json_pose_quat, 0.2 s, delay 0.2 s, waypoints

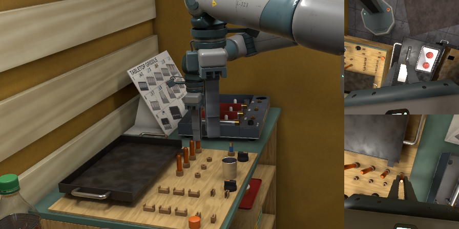R 532 -337 930, 0 0 -100, -31 -95 0, 15. L 542 329 1199, 0 0 -100, 0 100 0, 28. Base. Camera 629 1234 1528, -1 -95 -31, -100 3 -6
{"right": {"position": [0.532, -0.337, 0.930], "rotation": [0.001, 0.988, -0.155, 0.000], "gripper": 0.015}, "left": {"position": [0.542, 0.329, 1.199], "rotation": [0.000, 0.000, 1.000, 0.002], "gripper": 0.028}, "base": [0.000, 0.000, 0.000]}

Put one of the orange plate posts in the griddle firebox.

{"right": {"position": [0.534, -0.344, 0.996], "rotation": [-0.002, 0.988, -0.154, -0.005], "gripper": 0.000}, "left": {"position": [0.542, 0.328, 1.199], "rotation": [-0.001, 0.000, 1.000, -0.001]}, "base": [0.000, 0.000, 0.001]}
